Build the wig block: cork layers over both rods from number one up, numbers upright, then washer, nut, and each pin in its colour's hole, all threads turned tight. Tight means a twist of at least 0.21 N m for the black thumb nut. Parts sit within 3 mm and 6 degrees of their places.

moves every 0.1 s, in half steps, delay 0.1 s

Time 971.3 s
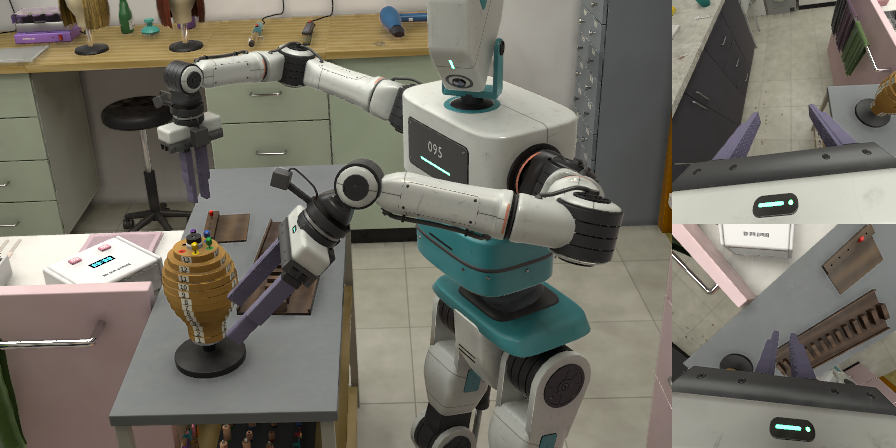C526 R412693685500600500573500568020e465638737 L453664518430571492489501599091e573632513

R488540596500490500500e530518542
R488542596502488501500
R489540594502488501500
R489540594500488500500
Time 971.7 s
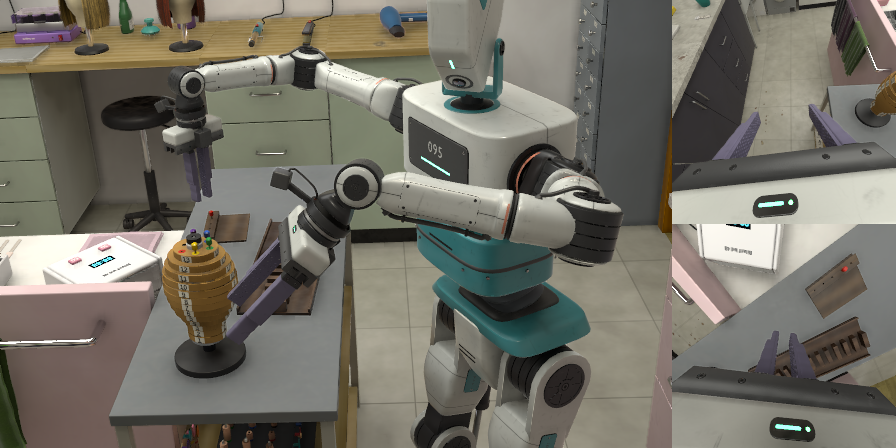C526 R409701704500600499568500573020e471643747 L453665518430571492489501599091e573632513

R488540596500488500500
R488540596502490501500
R489542594502490501500
R489540594502488501500
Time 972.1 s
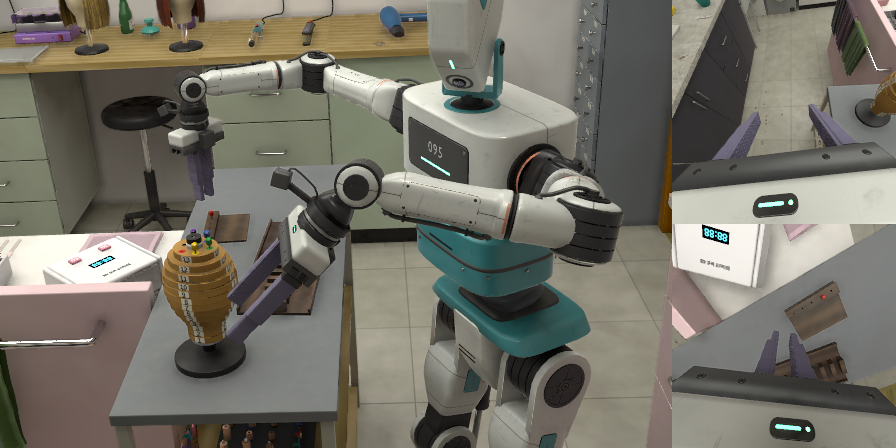C526 R406712727500600500560500580020e477647752 L453664518430571492489501599091e573632513

R487540593502488501500
R490540585502490501500
R491540572500490500500
R494538548
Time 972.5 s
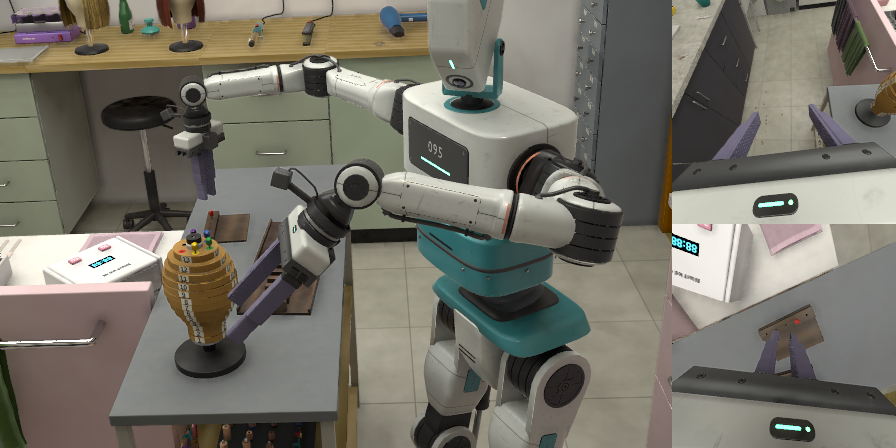C526 R404720746500600500554500584020e478650754 L453664518430571492489501599091e573632513

R495536523502498501500
R498528508e498500496
R499518502e499498497
Re501498498
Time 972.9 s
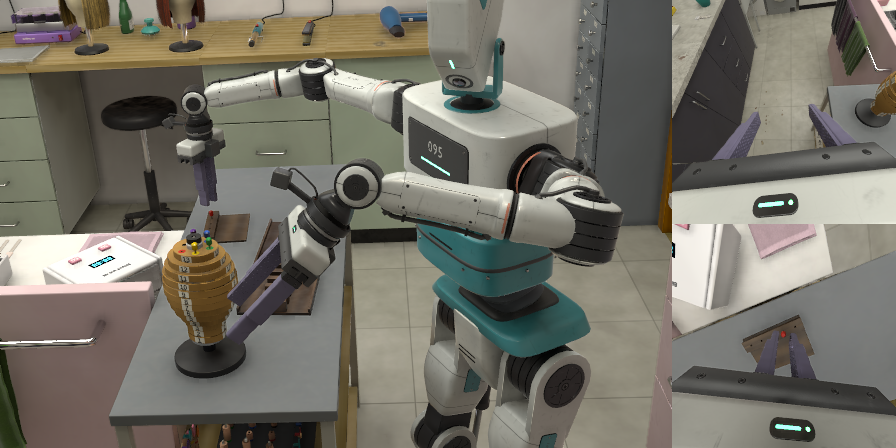C526 R402729755500600500550500586020e477651753 L453664518430571492489501599091e573631513

hold
hold
hold
R500504500
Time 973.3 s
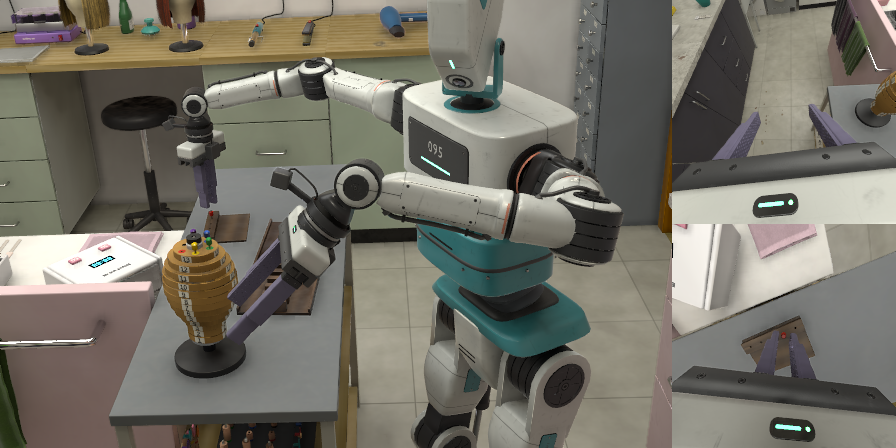C526 R402729755500600500550500586020e477651752 L453665518430571492489501599091e573632513

R501508498
R501514498
R500518500
R497518501
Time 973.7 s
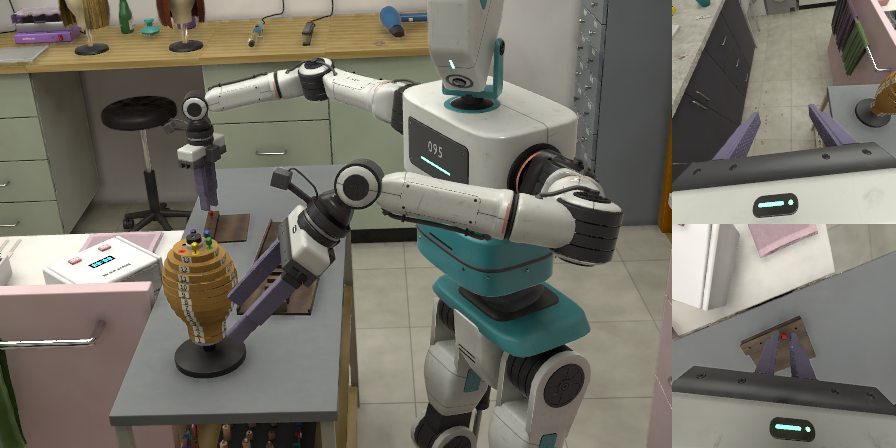C526 R402732755500600500551500586020e476651752 L453664518430571492489501599091e573631513

R500518500
R500514500
R500508500
hold
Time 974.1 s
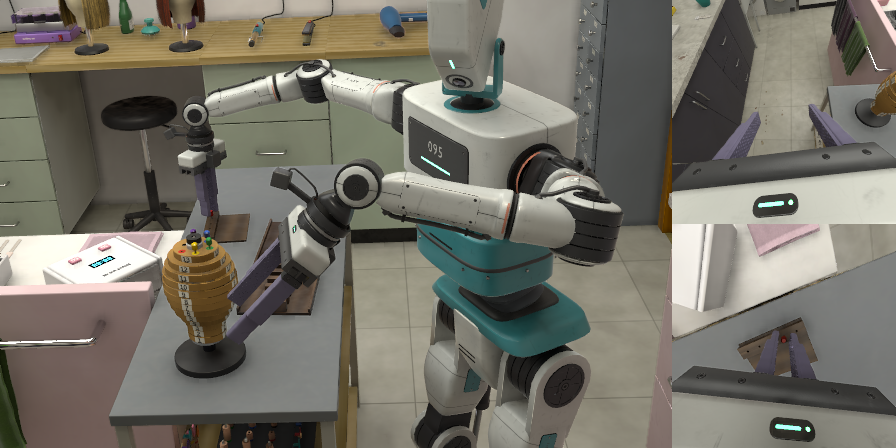C526 R402735755500600500551500586020e476652752 L453664518430571492489501599091e573631513

hold
R500500500500500500480
hold
hold
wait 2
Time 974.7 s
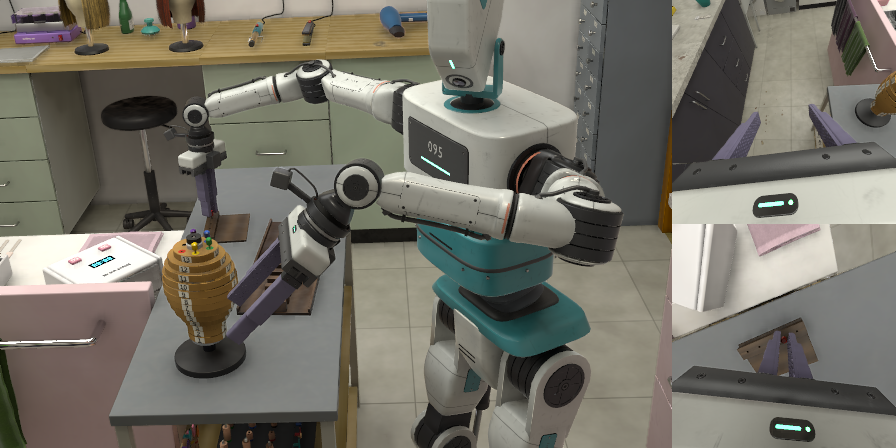C526 R402735755500600500551500586010e476652752 L453664518430571492489501599091e573631513

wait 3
R500496500
R500492500
R500482500
R500468500
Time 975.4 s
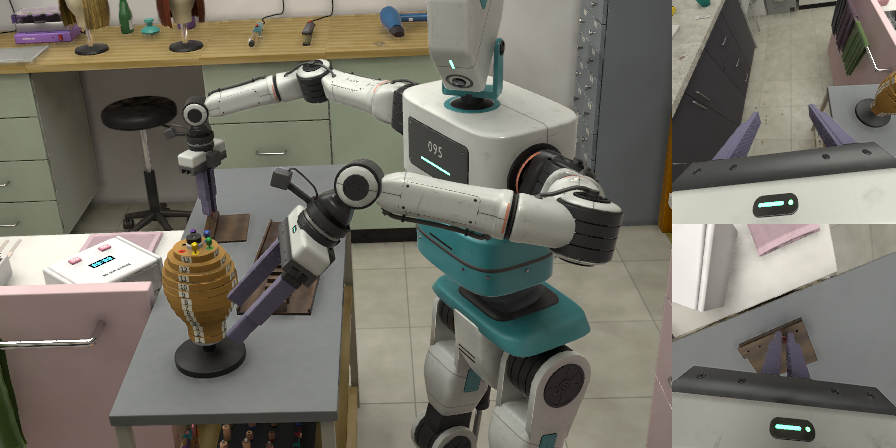C526 R402735755500600500550500586009e476652752 L453664518430571492489501599091e573631513

R499450497500498500500
R501436491
R502434471501494498500
R504440448501490498500
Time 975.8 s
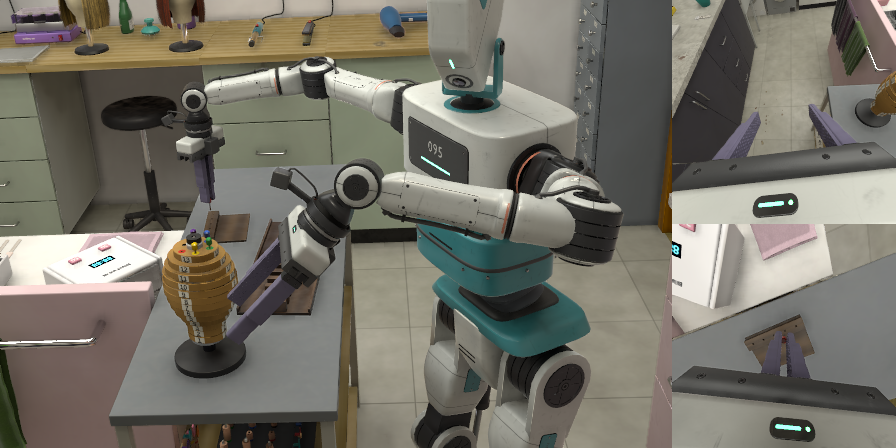C526 R402724754500600500550500587009e477650753 L453664518430571492489501599091e573631513

R505448428500486500500
R505456412498484499500
R506460405498482499500e487482487
R505460404498482499500
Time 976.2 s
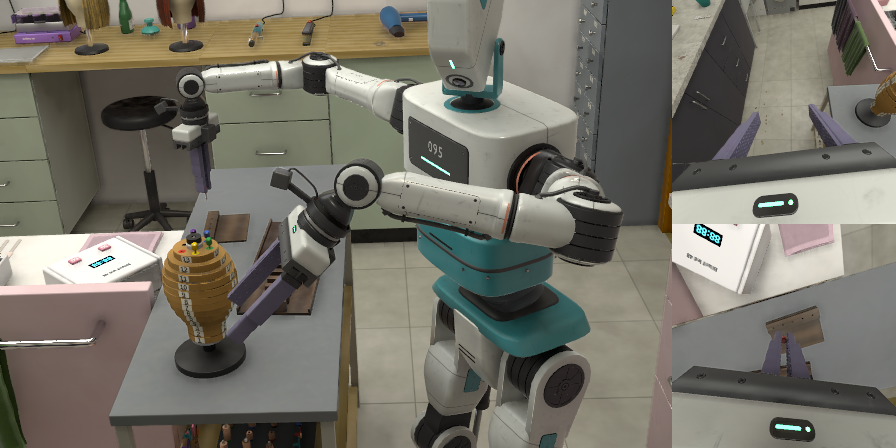C526 R403712739500600500541500591009e477648753 L453664518430571492489501599091e573631513

R505458407500482500500
R506460405500482500500
R506460405498482499500
R505458404498482499500
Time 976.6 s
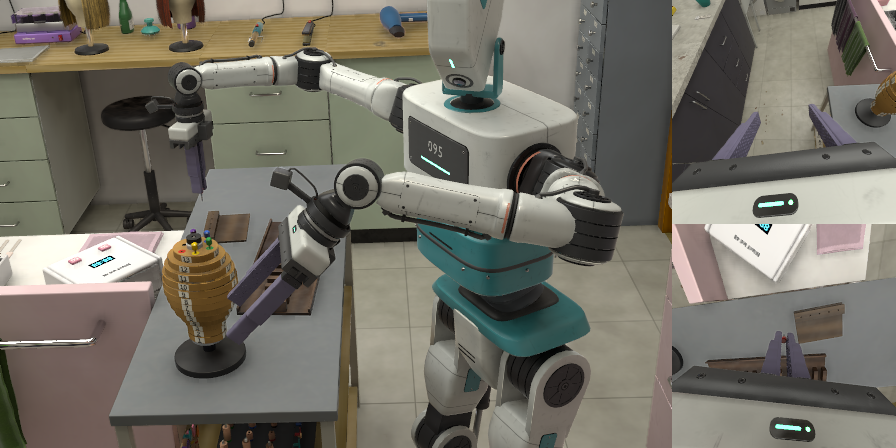C526 R405703717500600501528499596009e473644748 L453664518430571492489501599091e573631513

R504458406498482499500e470474461
R505460407498482499500e471468456
R505460407500484500500
R506458405500484500500
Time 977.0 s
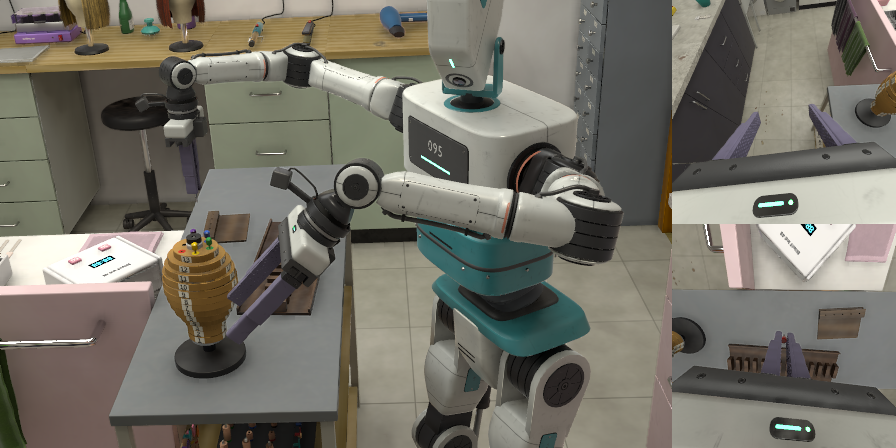C526 R406694696500600500514500599009e466638740 L453664518430571492489501599091e573631513

R506458405500482500500
R505460407500482500500
R504460406498482499500
R504460406498482499500e480470429
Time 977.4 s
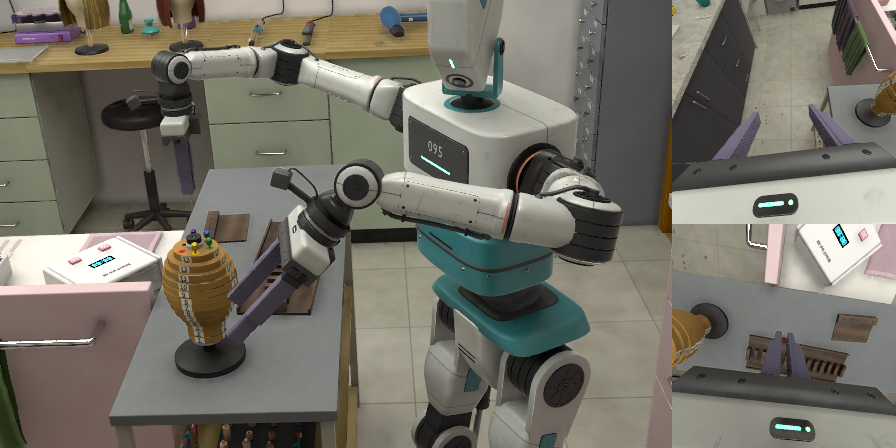C526 R408685678500600501502499600009e460633727 L453665518430571492489501599091e573631513

R504460406499482502500e483468424
R506458405499482502500e489472423
R506458405500482500500e493474416
R505458407500482500500
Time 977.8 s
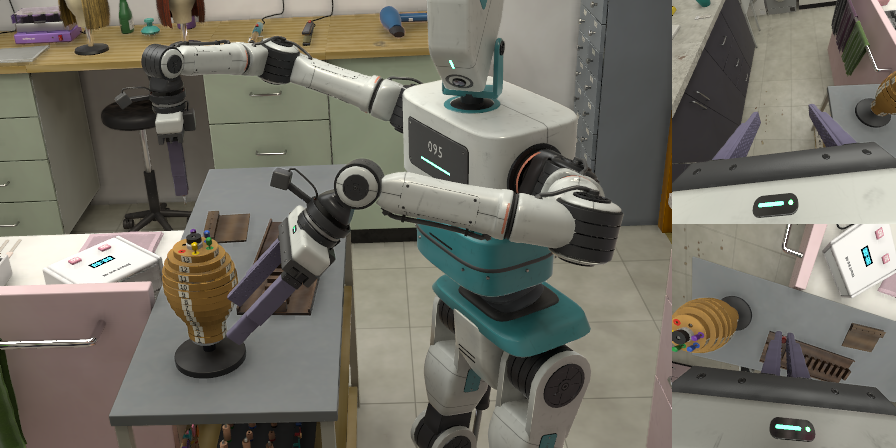C526 R409675654500600500486500599009e457626709 L453665518430571492489501599091e573632513

R505460407499484502500
R504464413499484502500
R503472434500488500500
R502482459500492500500
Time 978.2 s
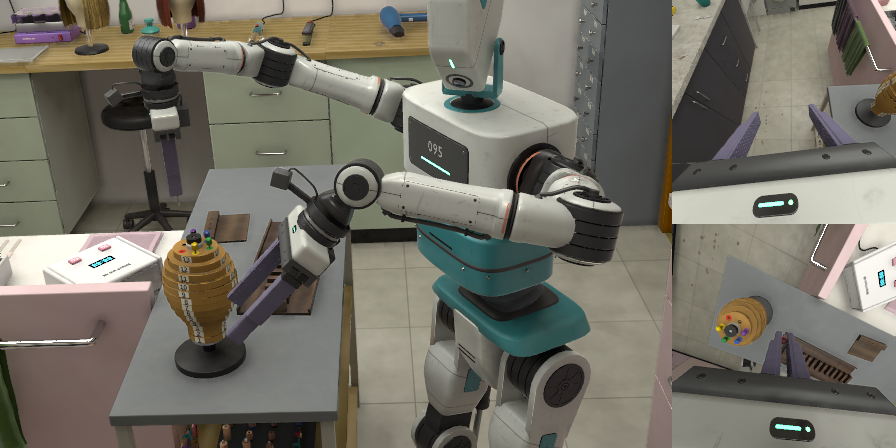C526 R411666634500600500473500596009e457622688 L453664518430571492489501599091e573631513

R500492481
hold
hold
hold
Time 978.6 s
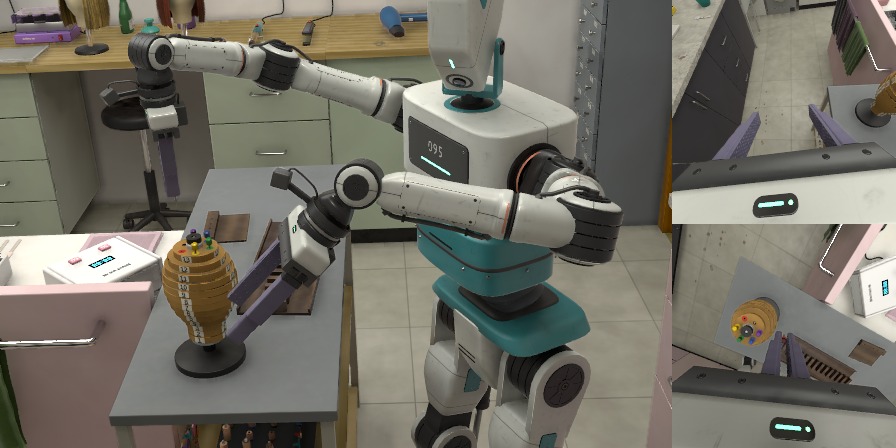C526 R411664628500600500470500595009e458621681 L453665518430571492489501599091e573631513

B500500501
B500500511
B500500528
R502498497 L502500497 B500500542
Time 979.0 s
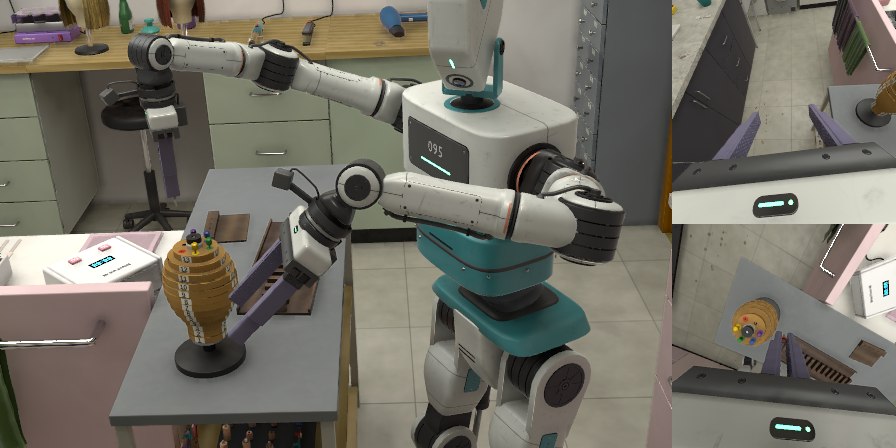C526 R411664627500600500469500595009e458621680 L453664518430571492489501599091e574631513

R501498494 L505500496 B500500546
B500500539
B500500522
L496500502
